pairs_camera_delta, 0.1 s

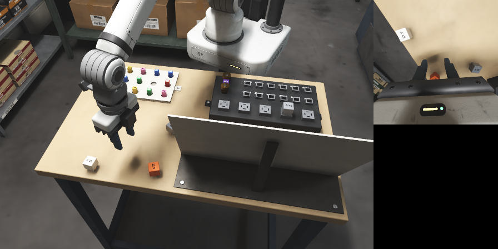R -163 36 754, 2 65 76, 49 -67 56, 42. Base. Camera 679, -2 -65 -76

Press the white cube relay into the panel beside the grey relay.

position x=-55 y=+22 z=-8 rotation rx=-0.5 ry=-6.1 rz=-6.6
